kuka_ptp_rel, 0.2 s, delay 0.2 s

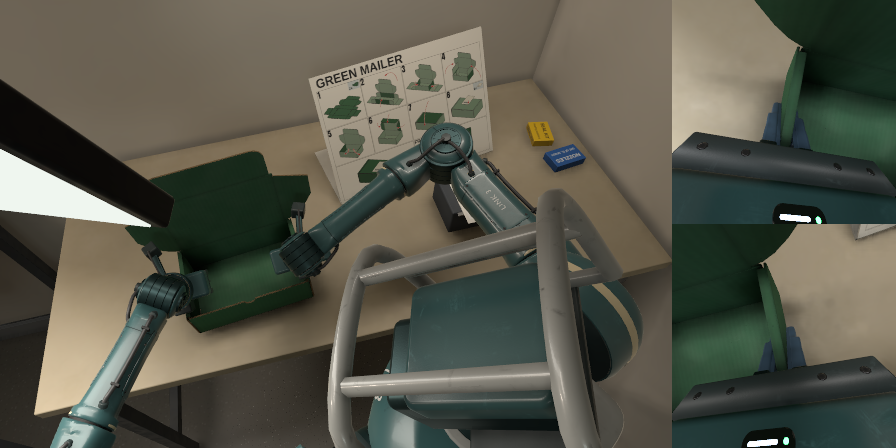R joints 97 12 -104 101 -116 87 -68, 490 -20 41, 50 -18 -85, -33 -94 0, 9. L joints 84 51 -90 102 67 -59 37, 571 201 42, 51 -18 -84, -34 -94 0, 9. Torso joints 301. Base. Camera 14 167 857, 49 -30 -82, -59 -80 -7

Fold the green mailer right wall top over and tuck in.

R: PTP_REL {A1 0.00, A2 0.10, A3 0.00, A4 0.09, A5 -0.02, A6 -0.04, A7 0.01}
R: GRIP(6.7)
L: PTP_REL {A1 0.03, A2 -0.06, A3 -0.01, A4 0.02, A5 -0.05, A6 -0.08, A7 0.08}
L: GRIP(6.5)
SET_base({forward -9.1, left 15.3, turn_left -6.27})
